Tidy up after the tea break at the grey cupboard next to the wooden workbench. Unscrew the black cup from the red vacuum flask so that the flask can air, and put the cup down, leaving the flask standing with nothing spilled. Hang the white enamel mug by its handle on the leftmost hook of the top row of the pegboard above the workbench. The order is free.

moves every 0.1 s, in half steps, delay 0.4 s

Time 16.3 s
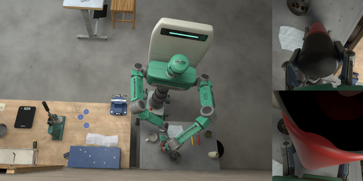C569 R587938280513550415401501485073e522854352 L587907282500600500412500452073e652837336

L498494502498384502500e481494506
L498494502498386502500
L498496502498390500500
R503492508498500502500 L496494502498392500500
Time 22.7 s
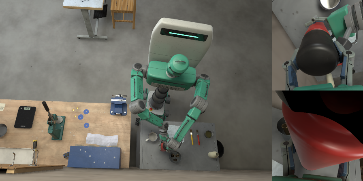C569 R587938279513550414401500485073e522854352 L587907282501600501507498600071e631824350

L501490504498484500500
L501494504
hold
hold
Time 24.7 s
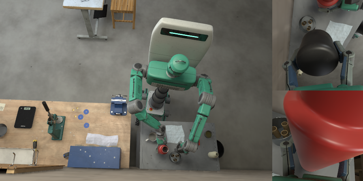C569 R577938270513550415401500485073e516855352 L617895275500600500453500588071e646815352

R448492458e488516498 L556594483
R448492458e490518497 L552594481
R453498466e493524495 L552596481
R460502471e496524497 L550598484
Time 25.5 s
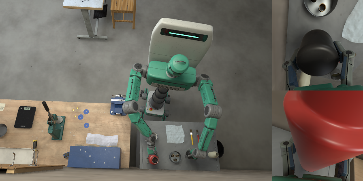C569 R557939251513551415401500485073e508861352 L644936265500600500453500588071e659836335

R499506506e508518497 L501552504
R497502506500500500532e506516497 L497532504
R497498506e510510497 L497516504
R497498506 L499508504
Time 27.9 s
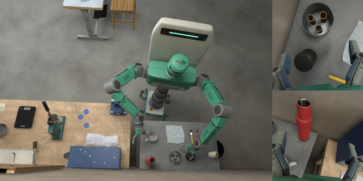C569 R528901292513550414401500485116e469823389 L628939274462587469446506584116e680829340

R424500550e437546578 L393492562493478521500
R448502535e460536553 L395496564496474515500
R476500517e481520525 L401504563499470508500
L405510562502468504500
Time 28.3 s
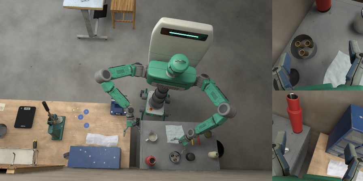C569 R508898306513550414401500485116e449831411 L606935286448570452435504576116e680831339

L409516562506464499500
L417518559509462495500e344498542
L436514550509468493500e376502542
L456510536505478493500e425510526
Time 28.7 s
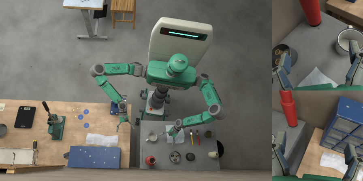C569 R498898312513550414401500485116e443836419 L584935299453564440421499561116e655831338

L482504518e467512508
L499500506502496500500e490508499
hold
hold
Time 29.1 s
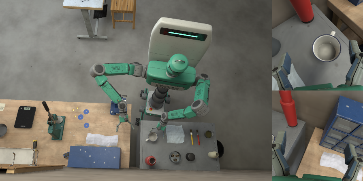C569 R498898312513550415401500485116e444836418 L567939310471570434408499540116e630832346

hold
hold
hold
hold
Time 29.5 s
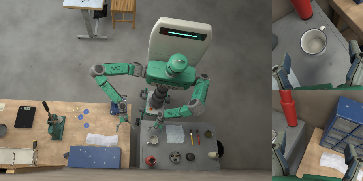C569 R499898311513550415401500485116e444836418 L565940311474570434407500537116e630832345

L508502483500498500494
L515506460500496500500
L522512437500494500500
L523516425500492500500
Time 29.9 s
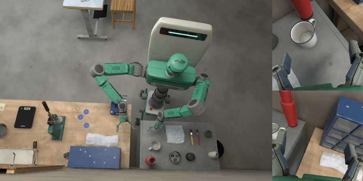C569 R499898312513550415401500485116e444836418 L565940312474570434407500537116e630832345

L519528429500492500500e498538482
L513540442500494500500
L503552459
L498556472
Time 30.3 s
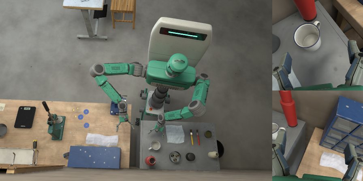C569 R499898312513550415401500485116e444836418 L568942301476571433406500534110e632836342

L496550482498500500500
L496538486
L499526492
L499518496
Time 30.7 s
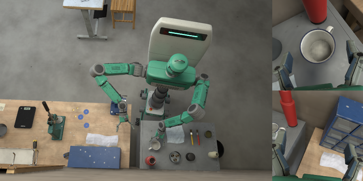C569 R499898312513550415401500485116e444836418 L569952289479571433405500530110e631847338

L502508498
hold
hold
L502496502500500500460
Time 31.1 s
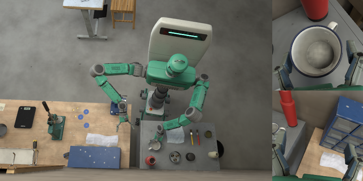C569 R499898312513550415401500485116e444836418 L568960286479571432405500530110e630854336

hold
hold
hold
hold
hold
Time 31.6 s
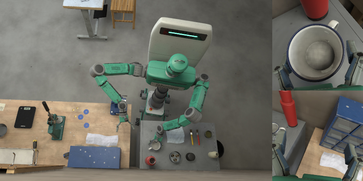C569 R499898312513550415401500485116e444836418 L568961286479571432405500530110e629855336

hold
hold
hold
hold
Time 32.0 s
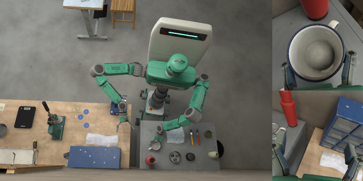C569 R499898312513550415401500485116e444836418 L568961286479571432405500530082e629855336

L504488501
L504474501e495482507
L504454501e497466510
L503440506500500502500e502454514
L503426508500498502500
L503418512
L504410518
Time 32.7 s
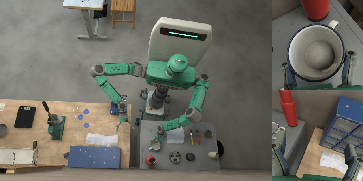C569 R499898311513550415401500485116e444836418 L568958286479571432405500530082e630850337

L505402524
L507398527e511422541
L511396527500496502500e516424544
L529398521501486506500e528430543
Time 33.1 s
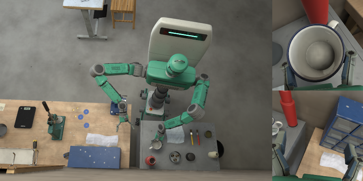C569 R499898312513550415401500485116e444836418 L569945287479571432404500529082e632840340

L548404514501478510500e539436539
L567408506502470514500
L577414502500464516500
L581416502500462516500
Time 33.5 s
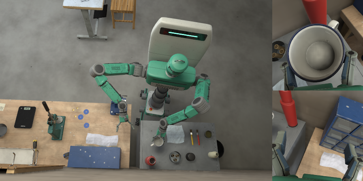C569 R499898312513550415401500485116e444836418 L570924292479570432404499529082e636823349

L583416502498462514500
L583416502496462515500
L583418504496464515500
L581422504496466515500
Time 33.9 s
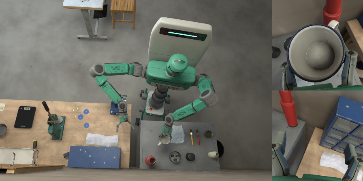C569 R499898312513550415401500485116e444836418 L584903294488569429401488505082e651807359

R502496502 L577428502494468513500
L559446501495476509500e526480531
L538464501497484506500
L518480502
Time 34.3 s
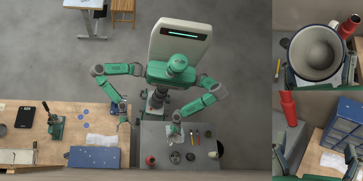C569 R499898312513550415401500485116e444836418 L598888294498567426404478483082e661800366

hold
hold
hold
B499500499
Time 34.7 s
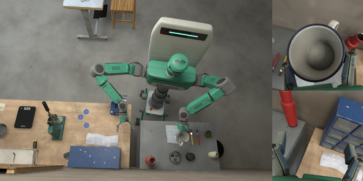C569 R499898312513550414401500485116e444836418 L611876294506565424410470467082e670795373

B495500494
B486500485
B475501473
L503492512 B465501462
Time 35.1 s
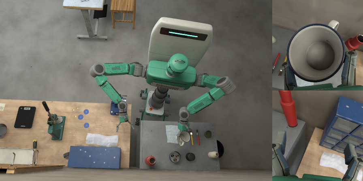C569 R499898311513550415401500485116e444836419 L611876294507565424410470467082e669795374

B456502452
B448502444
B442503437
B437504431
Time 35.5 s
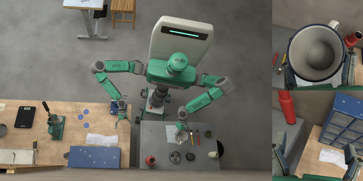C569 R493899324508551414400500491116e445836440 L604876300502565424409470472082e667795378

B433505427
B431505425
B431505424
B432505425
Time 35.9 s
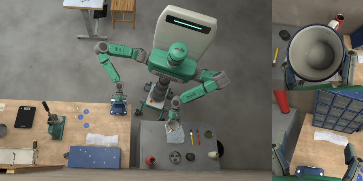C569 R482898360495550414400500506116e451836476 L589876320491565424406471486082e663795386

B435504428
B440503434
B446503441
B453503448
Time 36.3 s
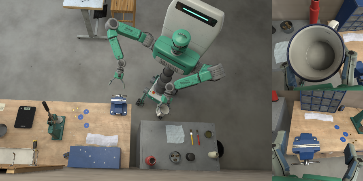C569 R477898415476550417404500527116e471836534 L572875352475565428405470507082e659795400

B462502457
B471501467
B481500479
B491500490
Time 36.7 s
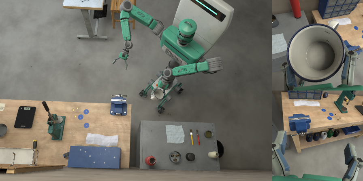C569 R482898464460550423411500546116e500836582 L563875384461565434408470526082e657795413

B501500496
B508499496
B515499493
B521498490
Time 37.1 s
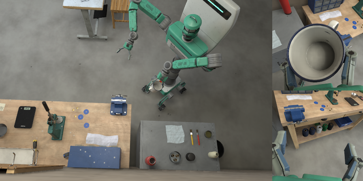C569 R489898489452550428417500555116e520836605 L561875401454565439411470535082e657795420

B527498486
B533497483
B539496480
B544495477
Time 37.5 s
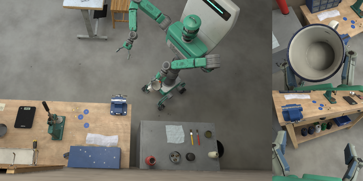C569 R485898489451550429418500557116e517836604 L556875399453565440412470537082e650795417

B549495473
B554495471
B558494469
B561494467
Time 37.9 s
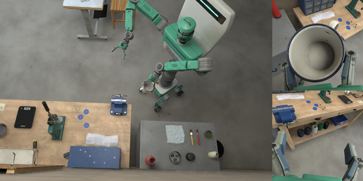C569 R471898490447550432421500561116e509836603 L537875397450565443414470542082e631795408

B565493465
B568492463
B570492462
B572492461
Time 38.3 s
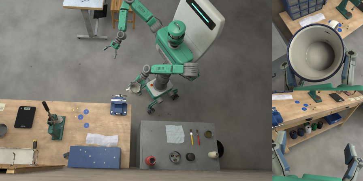C569 R453898492442550436426500567116e500836603 L511875394446565447417470548082e609795400

B573492461
B574491460
B574492460
B573492461
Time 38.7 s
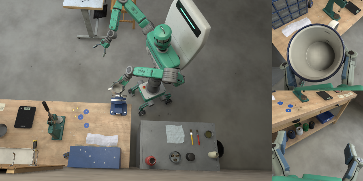C569 R423898499435550444434500576116e482836603 L468876394439565454424470558082e561795387

B572492461
B571492462
B568492463
B565493465
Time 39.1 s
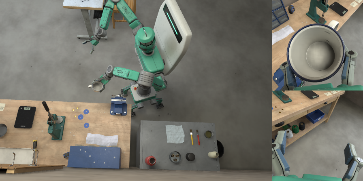C569 R398898507429550451443500582116e470836605 L433876399435565460430470565082e530795382

B562493466
B559494468
B555494470
B550495473
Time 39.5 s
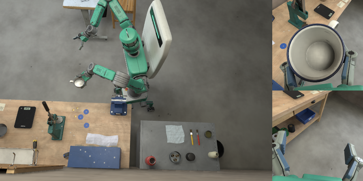C569 R372898519424550459452500588116e455836608 L394876408431565468438470573082e489795380

B545496476
L506496497500500502500 B540496479
B534497482
B528497485
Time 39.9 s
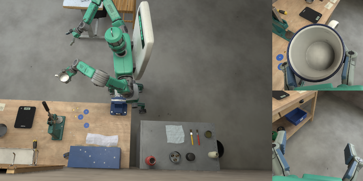C569 R350898534420550467462500593116e440836613 L360876421428565475446470579082e448795383

B522498488
B516499491
B509500495
hold
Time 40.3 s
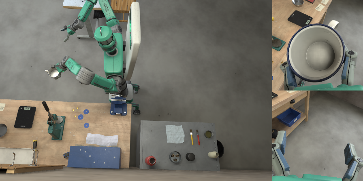C569 R338898543418550472468500595116e433836616 L341876429426564480451470582082e428795386

hold
hold
hold
hold
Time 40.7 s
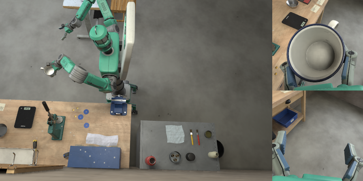C569 R333898546418550474470500595116e431836617 L334876433426564481453470583082e422795387

hold
hold
hold
hold
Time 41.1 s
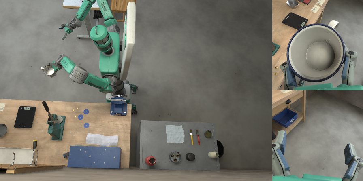C569 R334898546418550474470500595116e431836617 L334876432426564482453470583082e422795387

hold
L506486487506496501500
L511470472514490502500
L520450451523482503500
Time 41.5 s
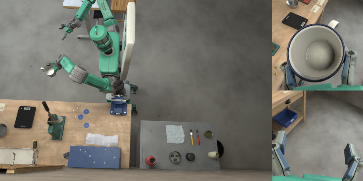C569 R334898546418550474470500595116e431836617 L334876432426564482453470583082e422795387

L526434434529476502500e528512400
L529422424533474504500e515540363
L526420416535472506500e506560356
L525420414531470506500e507566376
